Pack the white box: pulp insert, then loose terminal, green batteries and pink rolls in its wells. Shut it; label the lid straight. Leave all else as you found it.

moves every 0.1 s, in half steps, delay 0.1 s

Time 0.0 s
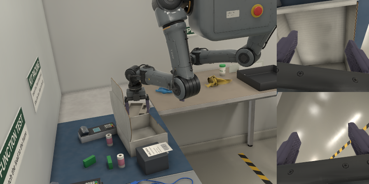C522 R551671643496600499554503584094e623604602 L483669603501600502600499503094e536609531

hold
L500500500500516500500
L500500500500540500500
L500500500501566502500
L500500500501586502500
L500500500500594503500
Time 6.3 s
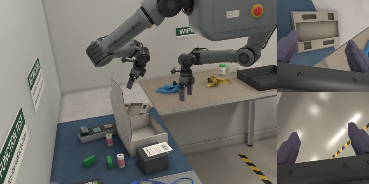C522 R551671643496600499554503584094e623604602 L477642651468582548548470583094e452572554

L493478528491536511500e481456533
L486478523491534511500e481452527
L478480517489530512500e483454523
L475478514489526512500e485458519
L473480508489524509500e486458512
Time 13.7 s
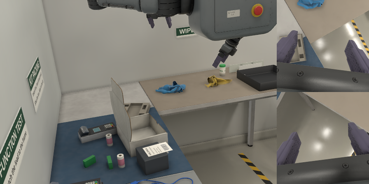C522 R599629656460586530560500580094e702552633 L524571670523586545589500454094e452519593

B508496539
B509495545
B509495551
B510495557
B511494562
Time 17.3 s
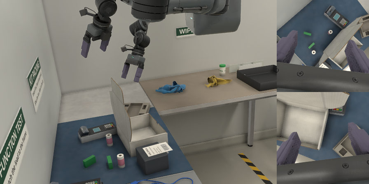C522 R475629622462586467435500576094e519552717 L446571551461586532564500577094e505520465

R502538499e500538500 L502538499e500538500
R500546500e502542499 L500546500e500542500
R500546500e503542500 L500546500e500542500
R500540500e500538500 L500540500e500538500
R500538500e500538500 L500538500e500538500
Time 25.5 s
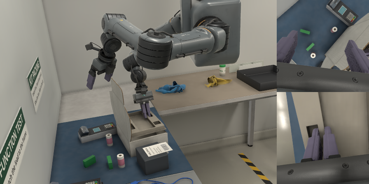C522 R494674597511594468405500468010e496594691 L446605551461586532564500577094e505554465

R494508500
R489516499
R492514499
R497508500
R500506500
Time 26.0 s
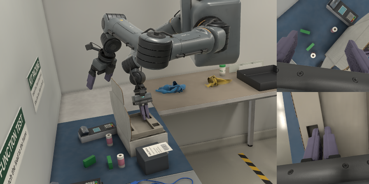C522 R492676597511594468405500468010e496594690 L446605551461586532564500577094e505554465

R500506500
R500508500
R500512500
R500528500
R500544500
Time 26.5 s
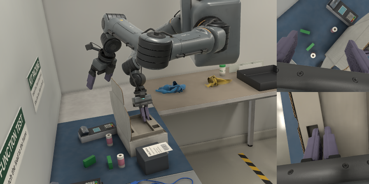C522 R492679597511594468405500468010e497596690 L446605551461586532564500577094e505554465

R500550500
R500550500
R500550500
R501548502
R500534500
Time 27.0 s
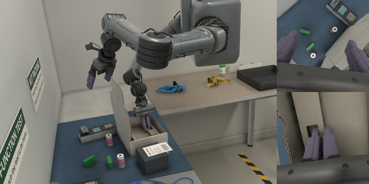C522 R492695597511594468405500468010e499603687 L446605551461586532564500577094e505554465

R500516500
R498504501
R498502501
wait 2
R500500500500500500509
hold
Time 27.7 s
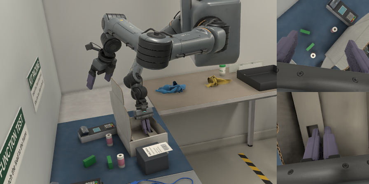C522 R492697597511594468405500468010e500604687 L446605551461586532564500577094e505554465

hold
hold
hold
hold
R498474501500502500500
R495446507500508500500
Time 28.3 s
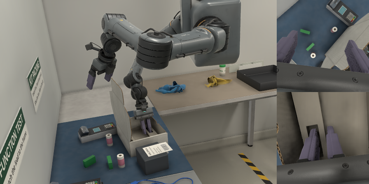C522 R492696597511594468405500468019e500604687 L446605551461586532564500577094e505554465

R477434525502518499500
R459432544502530496500
R448432553503536495500e504450544
R447434558505536496507
R442438559505534496500
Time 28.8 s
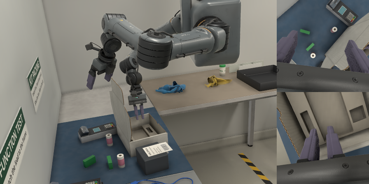C522 R483678607505594467400503492019e500594696 L446605551461586532564500577094e505554465

R441446560505534493524
R437452558506536495500
R431458558507536496540
R428470558507536496535
R426480558506536495540
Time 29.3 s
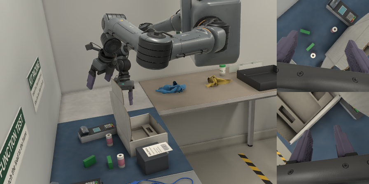C522 R465664624499596472404507527050e502583705 L446605551461586532564500577094e505554465

R420494554506534498533
R413504550506534498520
R407514537507536496500
R407520521509536498500
R415522495510534499500
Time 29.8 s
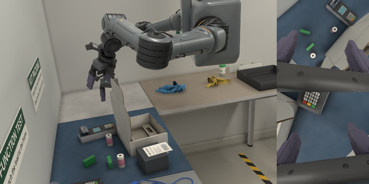C522 R441664637494598479419508558092e498581701 L446605551461586532564500577094e505554465

R427520468508534501500
R441516442508536501500
R456514426508536501500
R470514415507536502500
R480514414506534500500
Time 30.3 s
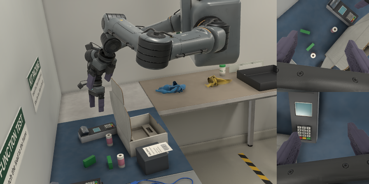C522 R423669621489599490447502585092e485584674 L445605551461586532564500577094e505554465

R485512423506530500500
R488508438504524502500
R495504467501514502500
R499502490
hold
